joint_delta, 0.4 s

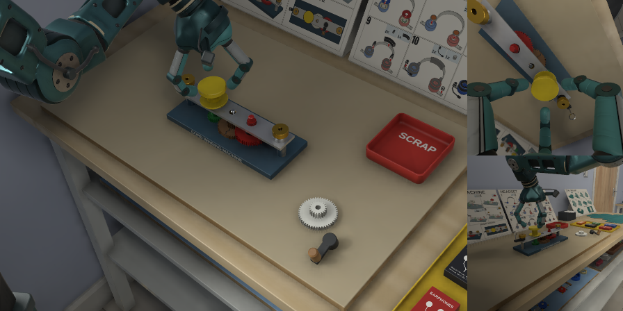R joints 21 21 78 -40 -92 -101, 454 -218 114, 0 -1 -100, 24 97 -1, 60, tips 0 -38 144, 33 19 144, -33 19 144. Torso joints 811. Base. Camera -441 -454 894, 67 16 -72, 13 -99 -9

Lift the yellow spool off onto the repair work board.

R502503427500554544499t500501500i500500500m500500500 B500500500
